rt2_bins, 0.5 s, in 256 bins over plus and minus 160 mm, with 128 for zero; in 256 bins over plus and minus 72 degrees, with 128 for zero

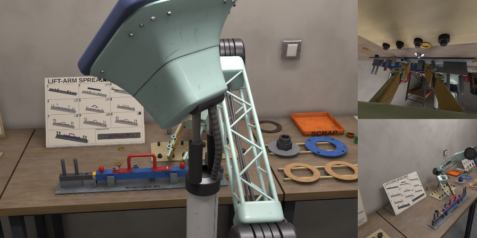R 713 -200 52, -51 75 -42, -82 -57 -1, 52. Base. Camera -490 549 869, 77 -48 -42, -53 -85 0

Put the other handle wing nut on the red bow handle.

0 128 125 112 128 128 125 180 128 128 128
